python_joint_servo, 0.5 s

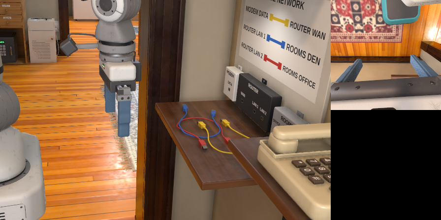R joints 40 -7 125 1 63 -41, 313 -196 1052, 0 0 -100, 0 100 0, 110. Torso joints 436. Camera 154 -910 1370, 32 87 -38, 94 -32 5
arm.servo_j([0.706, -0.128, 2.180, 0.013, 1.095, -0.711])
arm.gripper.move(0.110)
torso.move(0.436)

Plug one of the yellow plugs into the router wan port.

arm.servo_j([0.703, -0.135, 2.171, 0.013, 1.111, -0.708])
torso.move(0.384)
